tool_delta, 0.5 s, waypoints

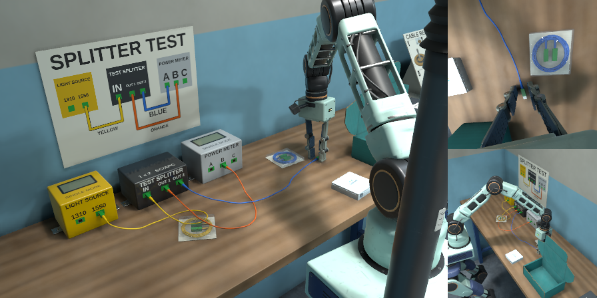R 267 594 1137, 5 100 -6, -68 8 73, 28. Base. Camera 617, -2 45 90, 100 4 0

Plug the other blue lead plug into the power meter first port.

R500500501500500499472 B500500500
